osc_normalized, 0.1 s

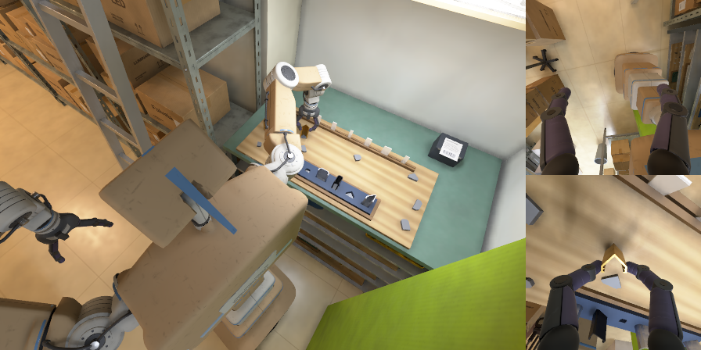R 215 -683 81, 0 0 -100, -83 -55 0, 29, tips 0 -23 145, 0 23 145. L 318 258 255, 0 0 -100, 0 -100 0, 126, tips 0 75 146, 0 -74 147. Base. Camera -211 46 979, 37 -38 -85, -72 -70 0

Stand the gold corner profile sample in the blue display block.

[-0.019, 0.004, 0.071, 0.000, 0.000, 0.000, 0.77, 0.000, -0.006, 0.000, 0.000, 0.007, 0.000, 0.000, 0.000, 0.000, 0.000, 0.000, 0.000, -1.00, 0.000, 0.000, 0.000, 0.000, 0.000, 0.000, 0.000, 0.000, 0.000]
